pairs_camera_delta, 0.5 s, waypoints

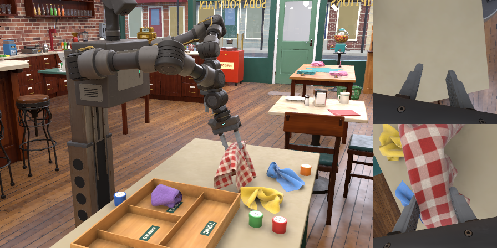R 192 94 1499, 34 93 11, -86 26 44, 48. L 116 -66 1776, 0 96 27, -60 -22 77, 40. Base. Camera 657, 0 -96 -26

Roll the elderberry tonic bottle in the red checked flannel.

R: position x=-16 y=+29 z=+15 rotation rx=-4.1 ry=+2.7 rz=-9.7 grip=-11 | L: position x=+0 y=+0 z=+0 | base forward=+0 left=+0 turn_left=+0.0
